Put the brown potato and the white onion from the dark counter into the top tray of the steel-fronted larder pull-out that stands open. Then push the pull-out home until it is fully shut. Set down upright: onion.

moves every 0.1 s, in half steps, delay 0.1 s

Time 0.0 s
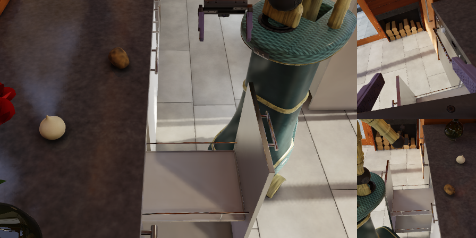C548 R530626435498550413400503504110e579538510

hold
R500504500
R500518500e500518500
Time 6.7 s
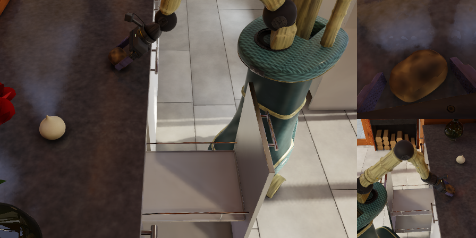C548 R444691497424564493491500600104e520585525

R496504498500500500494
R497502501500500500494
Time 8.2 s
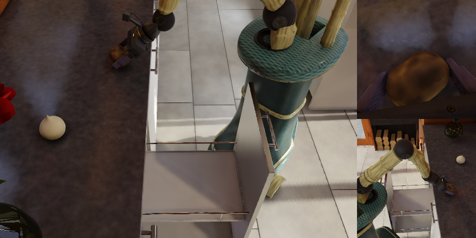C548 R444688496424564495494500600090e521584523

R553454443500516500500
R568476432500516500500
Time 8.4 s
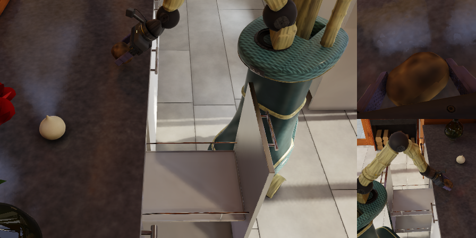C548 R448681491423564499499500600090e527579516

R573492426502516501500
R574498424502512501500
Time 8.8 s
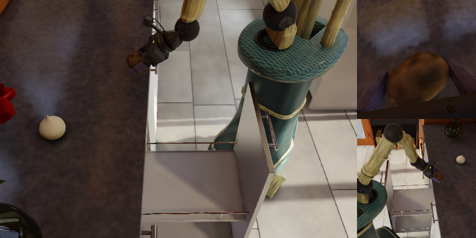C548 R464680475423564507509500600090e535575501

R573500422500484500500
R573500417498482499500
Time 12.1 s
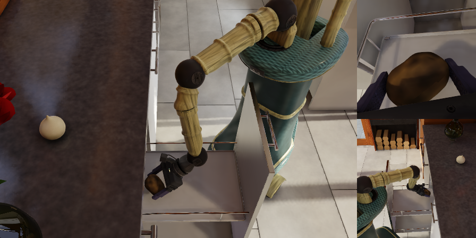C548 R475788420426564482476500597090e511678461

R502542501
R502542501
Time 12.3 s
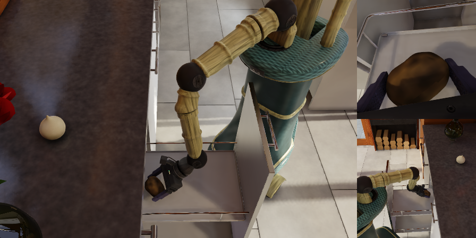C548 R475792420426565482476500597090e512681461

R501534503
R500524500
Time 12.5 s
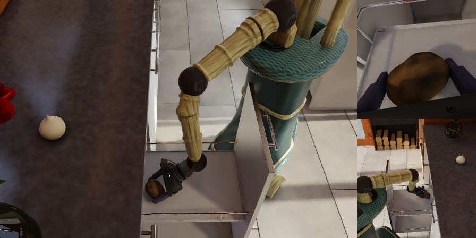C548 R475796420426564482476500597090e514686461

R500510500
R502502501
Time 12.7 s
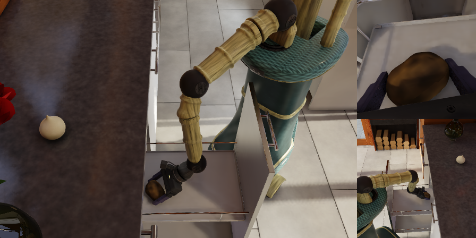C548 R475799420426564482476500597090e515689461

hold
hold
R502502501500500500520
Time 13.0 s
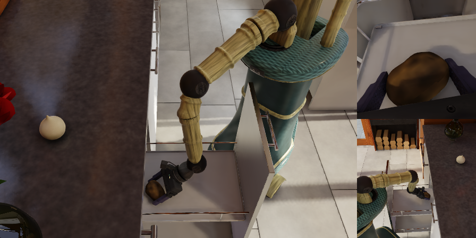C548 R475799420425564482476500597090e515689461

hold
hold
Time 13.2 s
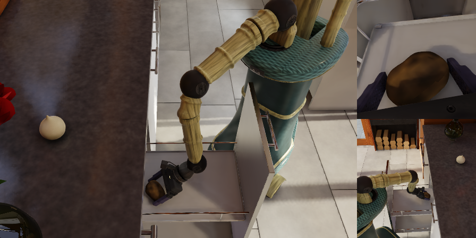C548 R475799421425564482476500597106e515689461

hold
hold
hold
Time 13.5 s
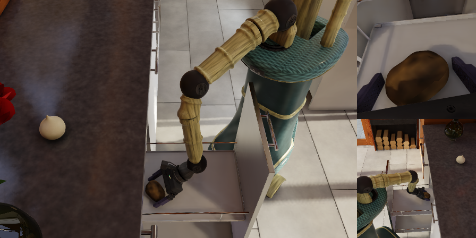C548 R475799421425564482476500597110e515690461

R502482501
R504462502
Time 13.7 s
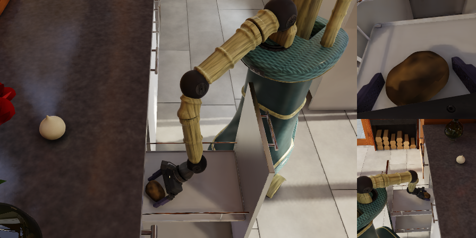C548 R475799421426564482476500597110e515689461

R506436501e470448512
R508418502e465432517
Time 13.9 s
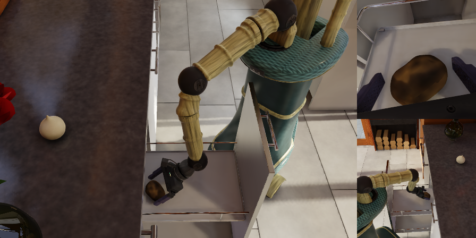C548 R476794421425564482476500597110e513686461

R513402502
R517396501
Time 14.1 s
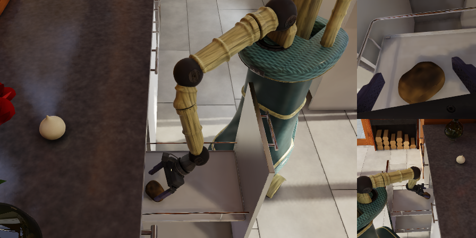C548 R477784421426564482476500597110e509678463

R520396500500502500500
R521394499
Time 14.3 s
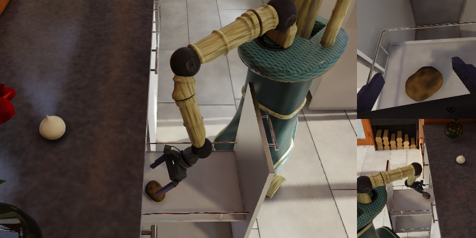C548 R478776421426564482476500597110e507668464

R522396500501502503500
R523396498
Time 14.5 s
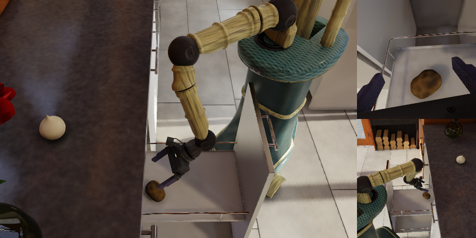C548 R481761421425564482477500597110e505658465

R523398498e510404498
R521394499e512406503
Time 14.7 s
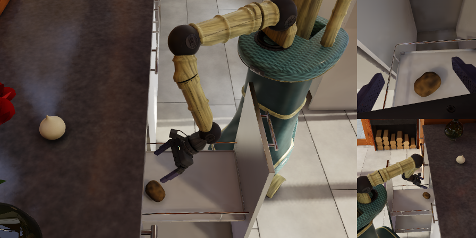C548 R484750421425563483477500597110e505649465

R523396498499502502500e514408507
R522396500
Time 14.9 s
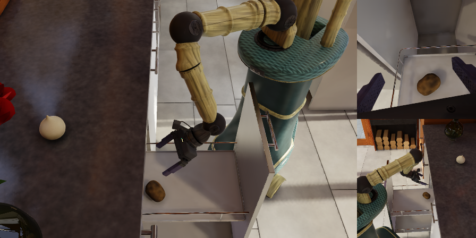C548 R486738421425563483477500597110e506638465

R523396498
R522396500502502501500
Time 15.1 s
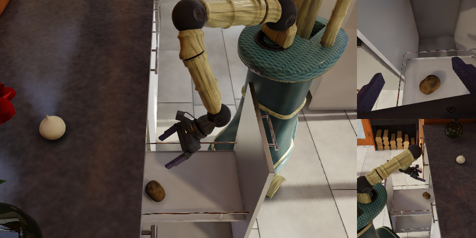C548 R489727420424563483478500598110e508628466

R522396500
R521396499499502502500
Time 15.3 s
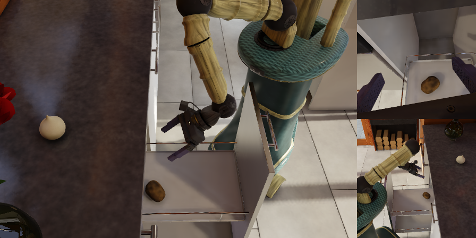C548 R491719420424563483478500598110e511618468

R514396498499502502500
R504396497
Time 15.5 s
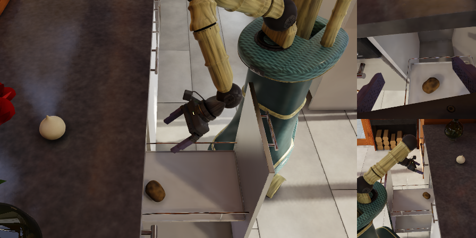C548 R494704420423562484479500598110e515608470

R485398495499502502500
R465402494501504503500e543430540
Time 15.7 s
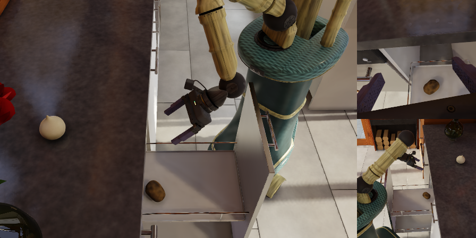C548 R494693420423562484480500598110e520599474

R438418495500508504500e533452529
R418436492499514506500e511478519
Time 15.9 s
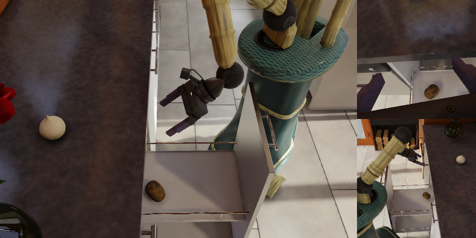C548 R489683419422561486481499598110e524591479

R403458494498516508500
R397474493498514508500
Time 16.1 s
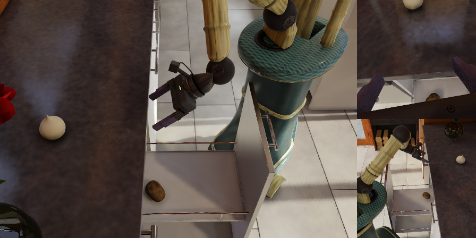C548 R479677418420559490487500599110e526588481

R393486493499512506500
R393496493499510506500
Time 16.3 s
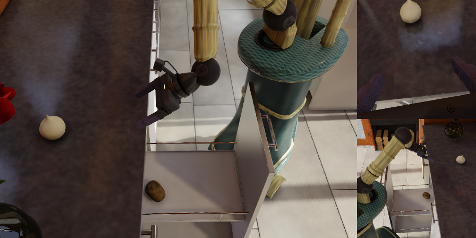C548 R468674418418557494492500600110e524590481

R393500493499510506500
R393498491499508506500
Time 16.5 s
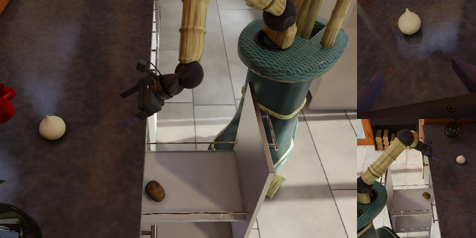C548 R456674417417555497496500600110e521594480

R393498491499504506500
R396500490499498506500
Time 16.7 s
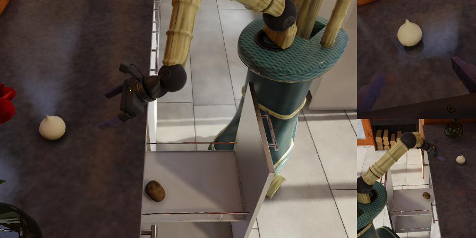C548 R444674416416554499499500600110e517599479

R402500491499496506500
R413500492499496506500
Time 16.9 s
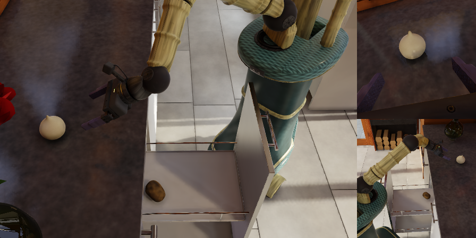C548 R433674416415552499498500600110e514604478

R436500494
R460500496499498502500
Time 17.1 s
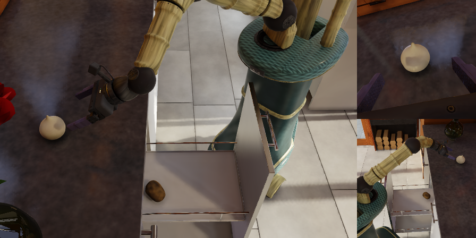C548 R424674415414551498497500600110e511609477

R481500498499498502500
hold
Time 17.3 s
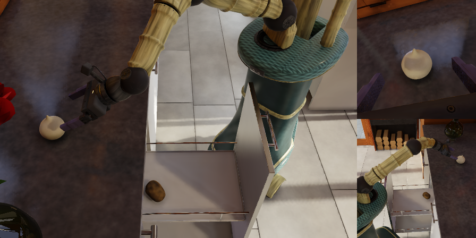C548 R421674415414550497497500600110e510612477

hold
hold
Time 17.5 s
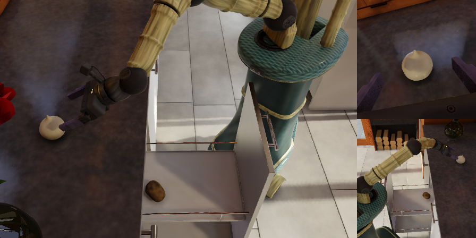C548 R420674415413550497496500600110e509612477

R492512498500500500497
R484526497500500500494
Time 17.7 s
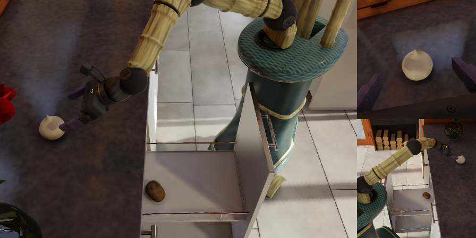C548 R420674415413550497496500600108e509612477

R474544494500500500494
R466550493500500500494
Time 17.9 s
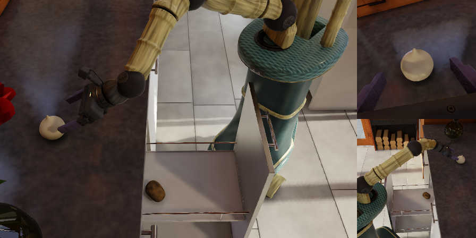C548 R419676414413550497496500600104e508615476

R461550495500500500496
R460540496
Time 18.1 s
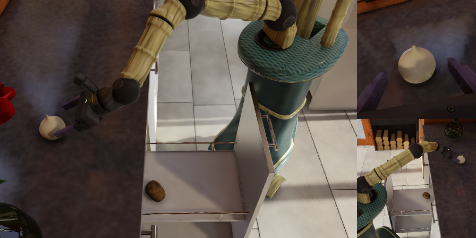C548 R414683413414550497497500600097e507621474

R460532496
R461526497499500502494
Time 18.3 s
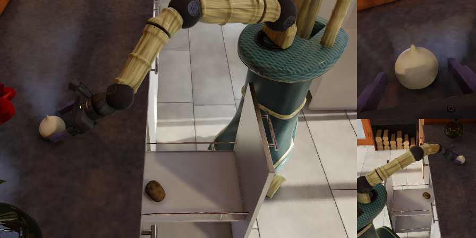C548 R409687413413550497497500600097e505627472

R468520498
R478512500500498500494
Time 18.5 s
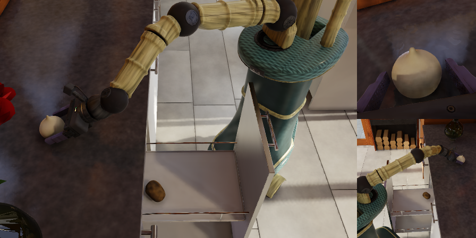C548 R405690413413550497497500600091e504633471

R489506499
R496502500500500500494
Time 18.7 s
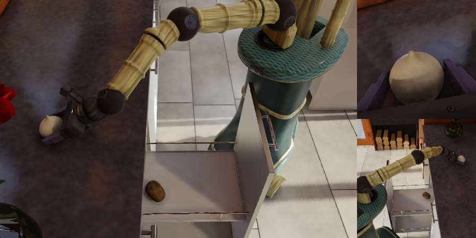C548 R403691413413550497496500600085e504637470

R498500499
R498500499500500500494
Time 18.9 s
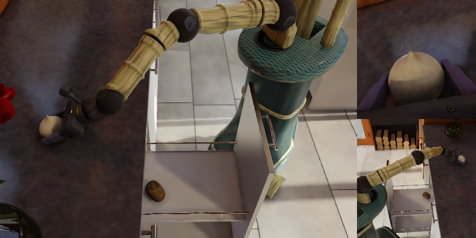C548 R403692413413550497496500600079e504638470

hold
R500500500500500500494
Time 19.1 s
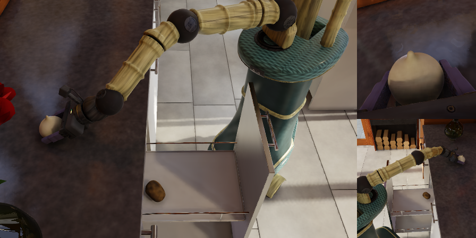C548 R403692413413550497496500600073e504638469

hold
hold
R506482501500498500500
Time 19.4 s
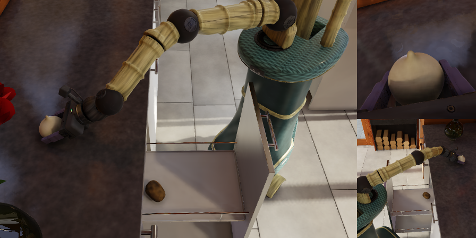C548 R403692413413550497496500600073e504638469

R515462501
R537440502499494502500
